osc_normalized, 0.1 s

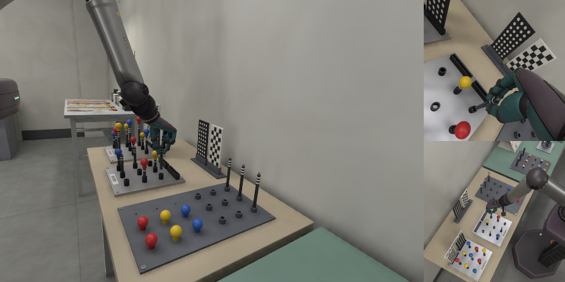R 512 194 948, 0 0 -100, 87 49 0, 3, tips 15 37 124, 24 56 126, 6 55 125, -10 40 63, -21 40 57. Base. Camera 369 -553 1208, 40 87 -27, 91 -40 8

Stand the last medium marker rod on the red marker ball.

[-0.001, 0.000, -0.031, 0.000, 0.000, 0.000, 1.00, 0.000, 0.000, 0.000, 0.000, 0.000, 0.000, 0.000, 0.000, 0.000, 0.000, 0.000, 0.000, 0.000, 0.000, 0.000, 0.000, 0.000, 0.000]
